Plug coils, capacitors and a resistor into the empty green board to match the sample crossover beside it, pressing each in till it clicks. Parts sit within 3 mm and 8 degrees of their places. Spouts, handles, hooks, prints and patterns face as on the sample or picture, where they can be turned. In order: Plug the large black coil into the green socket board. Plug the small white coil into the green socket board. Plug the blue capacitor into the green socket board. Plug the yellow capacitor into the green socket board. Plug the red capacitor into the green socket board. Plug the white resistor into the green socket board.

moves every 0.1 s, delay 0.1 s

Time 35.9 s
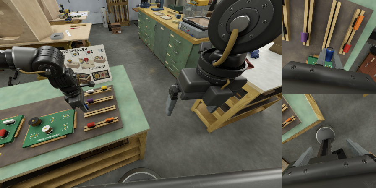C547 R533561288500600500600500508110e598484297 L420620327500600500537500407020e375525298

L447500474e461503457
L447500473
L447500474500501501500
L447500474
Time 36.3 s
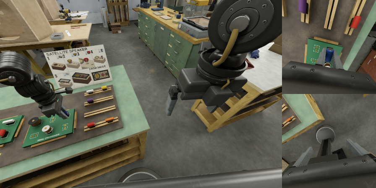C547 R533561288500600500600500508110e598484297 L398620316501600500536500407020e358527280

L447500475
L446501475
L450503476
L454506478499501500500e486516461
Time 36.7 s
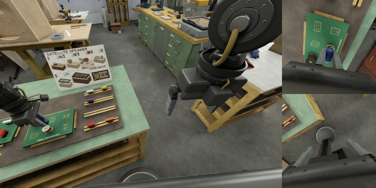C547 R533561288500600500600500508110e598484297 L379620307500600501535500407020e346533259

L463509482e490513469
L471510486e494512478
L480510491500500501500e496509485
L488510495
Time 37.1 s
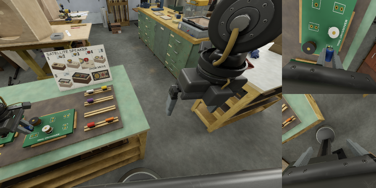C547 R533561288500600500600500508110e598484297 L362624298501600500535499406020e342539245

L495507497
L499504499
hold
hold
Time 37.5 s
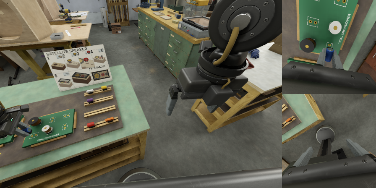C547 R533561288500600500600500508110e598484297 L360626297500600500535500406020e341541243

hold
L500505500
L501510500
L501511499
L500509499
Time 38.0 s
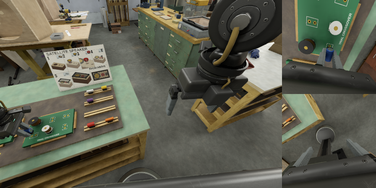C547 R533561288500600500600500508110e598484297 L360629297500600500535500406020e341541243

L500507500501500500500
L500506500
L500507500
L500507500
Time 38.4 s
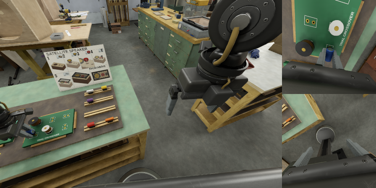C547 R533561288500600500600500508110e598484297 L360632297500600500535500406020e341543243

L500505500e500505501
hold
L501503500500500500500
hold
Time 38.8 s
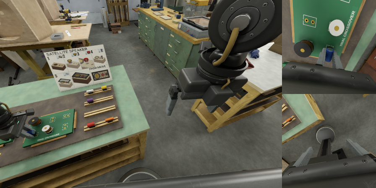C547 R533561288500600500600500508110e597484297 L359633298500600501534501406020e341544244

hold
L500507500
L500511500
L500515500
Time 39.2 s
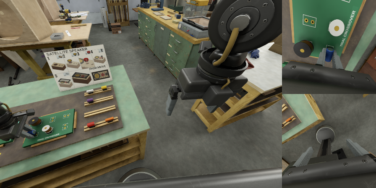C547 R533561288500600500600500508110e597484297 L359634298500600501534501406020e341544244

L500516500
L500518500
L500520500e499509501
L500517500
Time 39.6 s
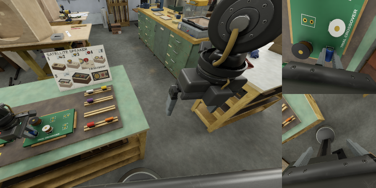C547 R533561288499600500600501508110e596484298 L359635298498600501534502406020e340545246

hold
hold
hold
L500510499
L500504499
